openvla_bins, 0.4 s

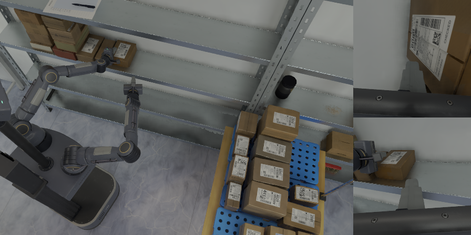R -269 -241 1756, -8 -75 65, 100 -3 9, 0. L -425 -470 1934, 24 -65 72, -10 72 69, 0. Base. Camera 2583, 2 -48 -87

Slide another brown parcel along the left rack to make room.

126 128 128 128 128 128 1 127 127 128 128 128 128 1 128 128 128
